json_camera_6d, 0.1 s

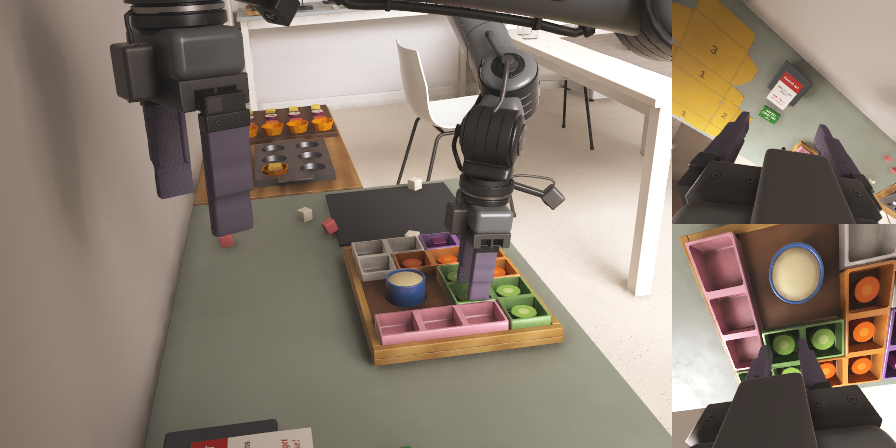R 189 80 923, -4 92 39, -12 -40 91, 39. L -101 -20 498, 4 93 36, -56 -28 78, 94. Base. Camera 517, -7 -91 -41
{"right": {"position": [0.189, 0.080, 0.923], "rotation": [-0.992, 0.011, -0.122, -0.117, -0.396, 0.911], "gripper": 0.039}, "left": {"position": [-0.101, -0.020, 0.498], "rotation": [-0.826, 0.232, -0.514, -0.562, -0.278, 0.779], "gripper": 0.094}, "base": [0.000, 0.000, 0.000]}

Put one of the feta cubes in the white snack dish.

{"right": {"position": [0.190, 0.074, 0.921], "rotation": [-0.992, 0.011, -0.122, -0.117, -0.396, 0.911], "gripper": 0.039}, "left": {"position": [-0.101, -0.020, 0.498], "rotation": [-0.826, 0.231, -0.514, -0.562, -0.278, 0.779], "gripper": 0.094}, "base": [0.000, 0.000, 0.000]}
